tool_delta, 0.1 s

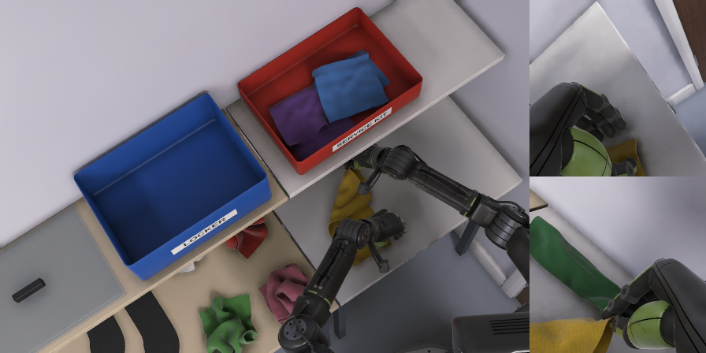R 50 1855 766, -15 99 5, -69 -15 71, 0, tips 12 47 123, 23 51 126, 3 52 126, -13 47 122, -28 49 109. L 140 1909 571, -1 100 -1, -84 -1 -54, 32, tips 15 -23 124, 21 -71 125, 4 -71 125, -13 -71 121, -28 -74 110. Base. Camera 1932, -9 92 37, 100 10 0

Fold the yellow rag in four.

R500500500t506525486i496484492m502492496r500500500l500501500 L498499504500500501499t500500500i500500500m500500500r500500500l500500500 B500500500
